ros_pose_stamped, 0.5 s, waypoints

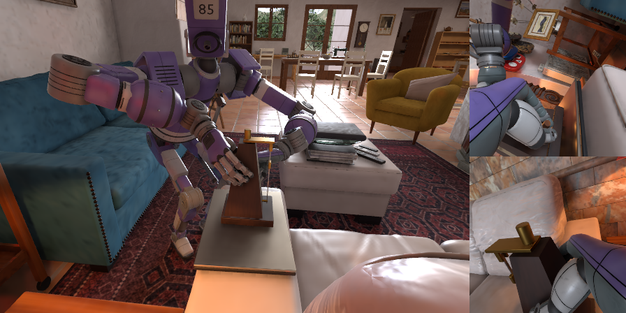R 567 -155 332, 55 54 -64, 73 -68 6, 60, tips 16 7 125, 21 81 126, 4 83 125, -13 84 121. L 513 -86 229, 33 -62 -71, 50 76 -42, 0, tips 15 -38 124, 16 -57 126, 6 -44 74, -10 -40 66. Camera 981 -541 624, -70 58 -41, 63 77 1
right_pose: {position: {x: 0.5674, y: -0.1554, z: 0.3325}, orientation: {x: -0.826, y: -0.371, z: -0.400, w: 0.146}}
right_gripper: {position: 0.0604}
right_thumb: {thumb_x: 0.0156, thumb_y: 0.0067, thumb_z: 0.1246}
right_index: {index_x: 0.0207, index_y: 0.0812, index_z: 0.1255}
right_middle: {middle_x: 0.0038, middle_y: 0.0830, middle_z: 0.1252}
right_ring: {ring_x: -0.0127, ring_y: 0.0841, ring_z: 0.1214}
left_pose: {position: {x: 0.5130, y: -0.0861, z: 0.2289}, orientation: {x: 0.200, y: 0.904, z: -0.286, w: 0.247}}
left_gripper: {position: 0.0000}
left_thumb: {thumb_x: 0.0148, thumb_y: -0.0377, thumb_z: 0.1241}
left_index: {index_x: 0.0159, index_y: -0.0566, index_z: 0.1259}
left_middle: {middle_x: 0.0062, middle_y: -0.0435, middle_z: 0.0742}
left_ring: {ring_x: -0.0100, ring_y: -0.0402, ring_z: 0.0660}

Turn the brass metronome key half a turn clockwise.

right_pose: {position: {x: 0.5676, y: -0.1556, z: 0.3322}, orientation: {x: -0.827, y: -0.369, z: -0.399, w: 0.146}}
right_gripper: {position: 0.0455}
right_thumb: {thumb_x: 0.0185, thumb_y: 0.0494, thumb_z: 0.1157}
right_index: {index_x: 0.0201, index_y: 0.0568, index_z: 0.1207}
right_middle: {middle_x: 0.0041, middle_y: 0.0697, middle_z: 0.1229}
right_ring: {ring_x: -0.0125, ring_y: 0.0779, ring_z: 0.1208}
left_pose: {position: {x: 0.5185, y: -0.0804, z: 0.2562}, orientation: {x: 0.200, y: 0.904, z: -0.286, w: 0.247}}
left_thumb: {thumb_x: 0.0148, thumb_y: -0.0381, thumb_z: 0.1246}
left_index: {index_x: 0.0165, index_y: -0.0562, index_z: 0.1251}
left_middle: {middle_x: 0.0062, middle_y: -0.0435, middle_z: 0.0743}
left_ring: {ring_x: -0.0100, ring_y: -0.0402, ring_z: 0.0661}
